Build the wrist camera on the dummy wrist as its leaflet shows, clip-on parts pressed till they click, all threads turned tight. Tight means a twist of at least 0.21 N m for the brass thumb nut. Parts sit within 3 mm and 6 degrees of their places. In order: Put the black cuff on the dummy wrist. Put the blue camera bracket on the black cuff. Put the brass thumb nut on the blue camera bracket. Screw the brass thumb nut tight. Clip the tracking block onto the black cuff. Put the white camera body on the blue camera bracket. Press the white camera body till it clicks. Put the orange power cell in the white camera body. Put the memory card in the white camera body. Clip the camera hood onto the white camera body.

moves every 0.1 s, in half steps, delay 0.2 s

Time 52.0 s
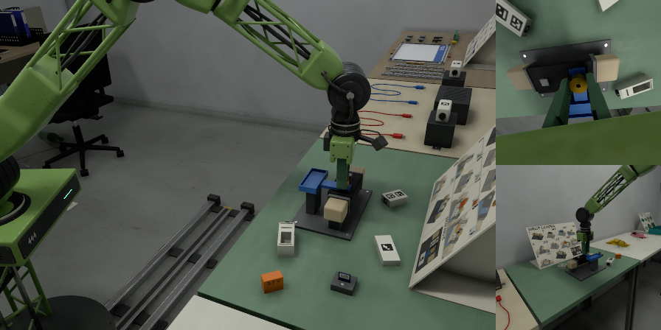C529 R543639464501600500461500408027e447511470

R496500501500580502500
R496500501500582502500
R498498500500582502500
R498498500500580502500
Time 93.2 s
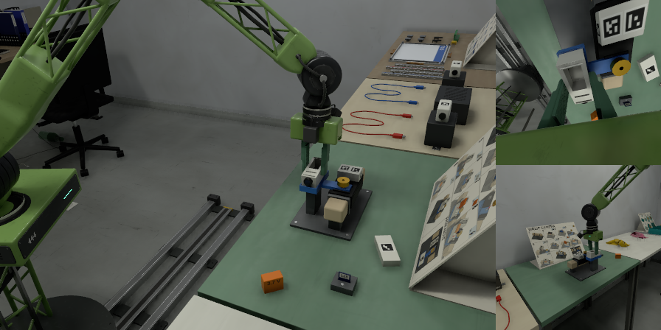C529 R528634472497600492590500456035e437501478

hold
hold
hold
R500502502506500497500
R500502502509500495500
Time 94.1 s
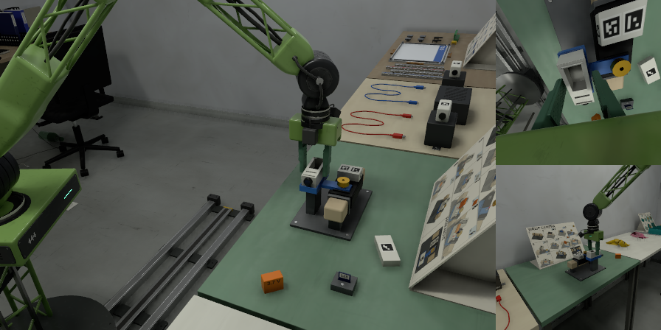C529 R528634472500600498590499456047e436500476

hold
R500500500502500500460
R500500500502500500460
R500500500500500500460
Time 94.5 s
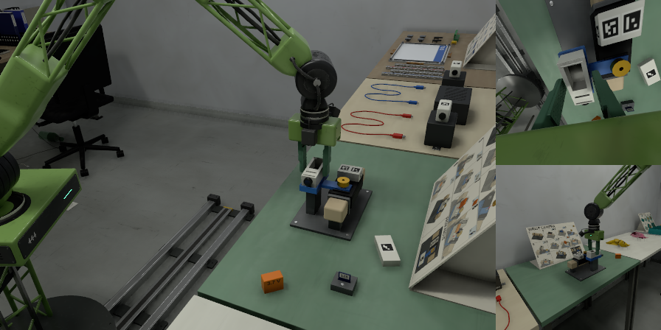C529 R528634472501600500590499456047e436500475

R500500500500500500490
R500502500500500500490
R500500500500500500490
hold
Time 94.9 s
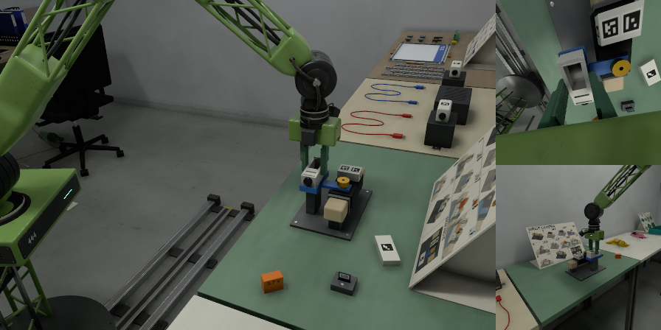C529 R528634472501600501590499456036e436500475

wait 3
R500504500
R500508500
R500512500
R500518500
R500522500
R500528500
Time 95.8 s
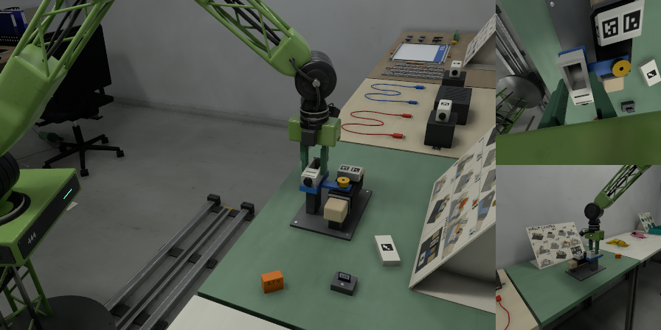C529 R528634472501600501590499456035e436500475

R500532500
R500536500
hold
R502502500
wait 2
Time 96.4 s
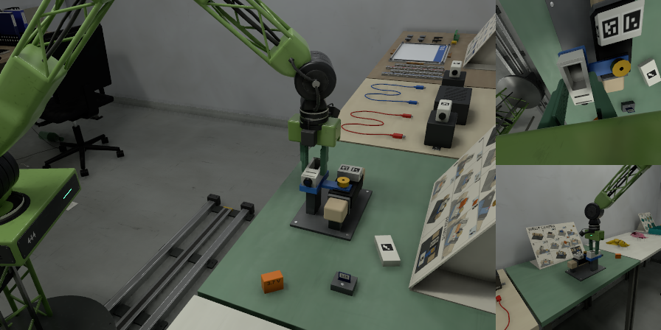C529 R528634472502600501590499456035e436500475

R500504500
hold
hold
R498504500
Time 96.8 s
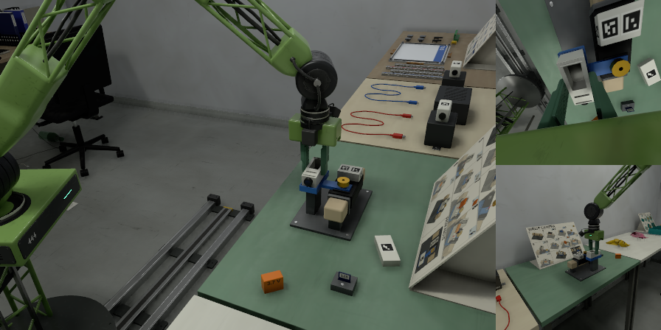C529 R528634472501600500590499456035e436500475

R498502500
R500500500502498500500
R500500498
R499500496
R500502498498500500500
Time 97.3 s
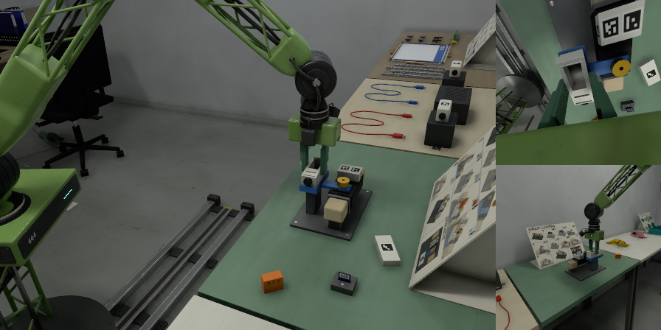C529 R528634472501600501590499456035e436500475

R500504500494500501500
R500504500492500503500
R500504500494500503500
R502504502494500503500
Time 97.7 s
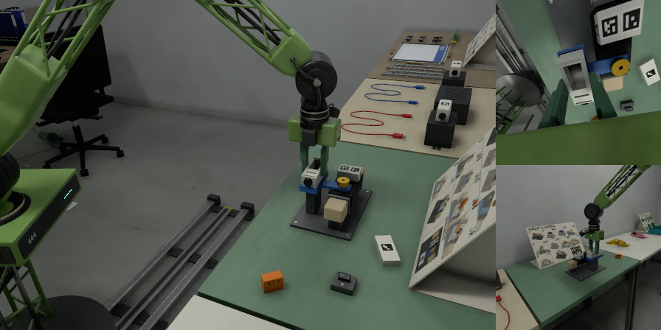C529 R528634472501600499590499457035e436500475

R502504502494500503500
hold
hold
hold
